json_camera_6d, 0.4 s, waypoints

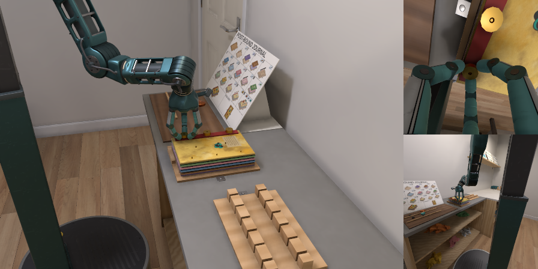R -55 -4 1135, 0 87 49, 5 49 -87, 22, tips 0 -19 153, 17 10 153, -17 10 153. Base. Camera 630, 0 -87 -49
{"arm": {"position": [-0.055, -0.004, 1.135], "rotation": [0.999, -0.025, 0.038, 0.045, 0.489, -0.871], "gripper": 0.022, "thumb": [0.000, -0.019, 0.153], "index": [0.017, 0.010, 0.153], "middle": [-0.017, 0.010, 0.153]}, "base": [0.000, 0.000, 0.000]}

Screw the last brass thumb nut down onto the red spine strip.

{"arm": {"position": [-0.055, -0.003, 1.135], "rotation": [0.801, 0.292, -0.523, -0.599, 0.390, -0.700], "gripper": 0.004, "thumb": [0.000, -0.009, 0.148], "index": [0.003, 0.002, 0.146], "middle": [-0.003, 0.001, 0.145]}, "base": [0.000, 0.000, 0.000]}
